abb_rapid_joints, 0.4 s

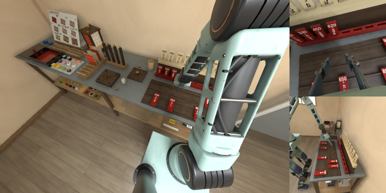R joints -26 29 -13 128 9 -3 5, 523 97 116, 47 1 -88, 5 -100 1, 55. Torso joints 397. Base. Camera -16 161 719, 49 20 -85, 38 -92 0
MoveAbsJ [-26.0,29.4,-13.0,127.7,8.5,-3.4,4.6], vmax, fine, tool0;
g_MoveTo 54.9;
Set_torso [397.3];
Set_base [0.0,0.0,0.0];

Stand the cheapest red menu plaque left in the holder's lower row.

MoveAbsJ [-23.6,29.3,-10.9,123.1,8.8,17.7,3.9], vmax, fine, tool0;
Set_base [0.0,-0.1,0.0];
